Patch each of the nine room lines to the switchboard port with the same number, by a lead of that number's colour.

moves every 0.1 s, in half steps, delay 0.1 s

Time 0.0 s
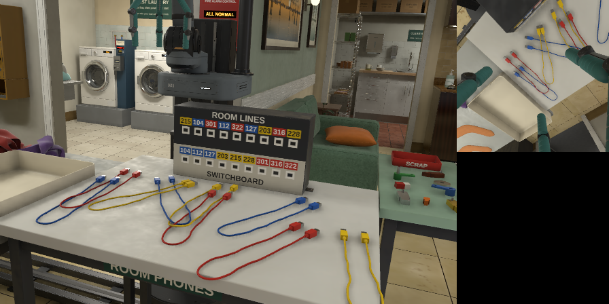C515 R453506517499600500595501468128e460431576

hold
B500503500
B500511500
B500522500
B501534500
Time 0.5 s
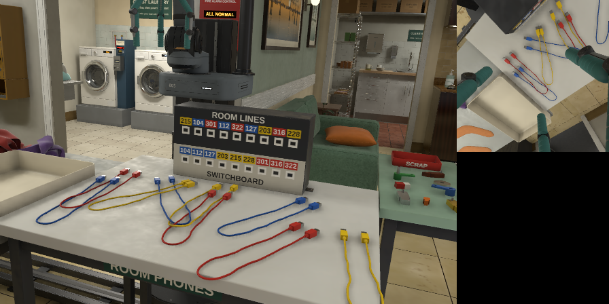C515 R457506516500600500595500468128e465431574

B501543500
B501551500
B501557499
B501562499
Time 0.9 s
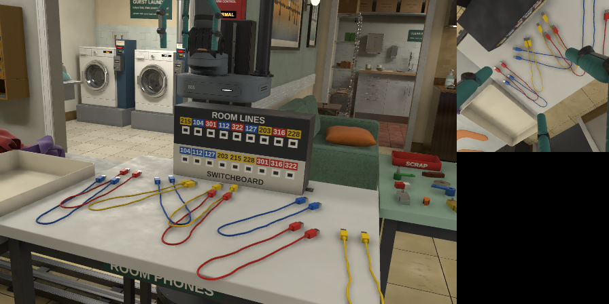C515 R475506510500600500595500468128e479431569

B501564500
B501564500
B501564500
B501561500
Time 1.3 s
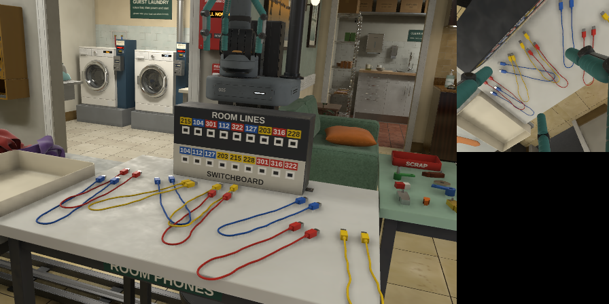C515 R505506499499600500595501468128e512431557

B501555500
B500548499
B501540499
B501530500
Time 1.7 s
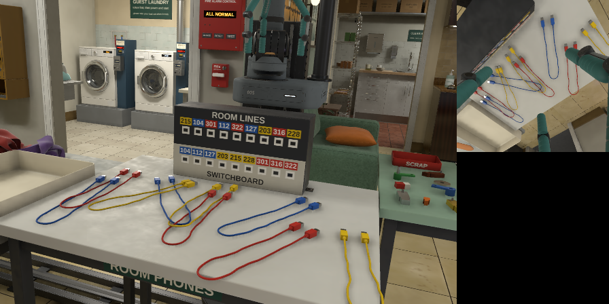C515 R524506492499600500595501468128e529431551

B500519500
B500509500
hold
hold
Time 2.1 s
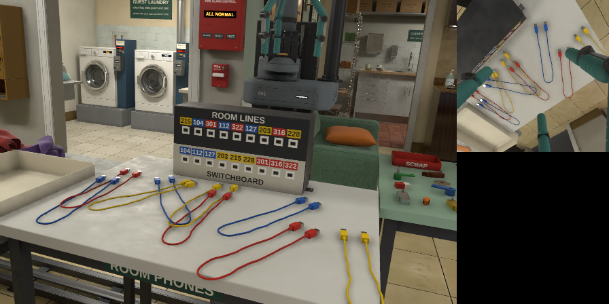C515 R531506489499600500595501468128e538431548

hold
hold
hold
hold
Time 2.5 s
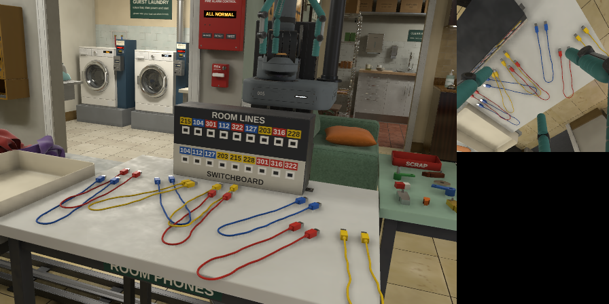C515 R531506489499600500595501468128e537431548

hold
R486518499500510502460
R472536496500522502460
R466544496502530502460
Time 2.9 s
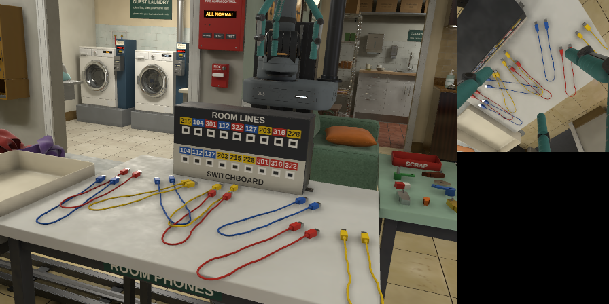C515 R529509489499600500593501463125e537431548

R464544496501534504460
R468540497499536504460
R472536498499534504460
R472534498501534504467
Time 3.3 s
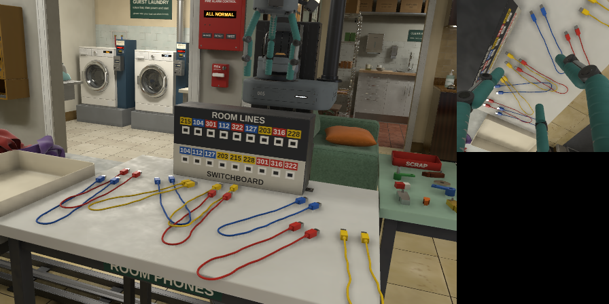C515 R521518489497600502580504440092e536432544

R474534496501536504500
R474532496503536505500
R476530499503536505500
R476530499501534504500
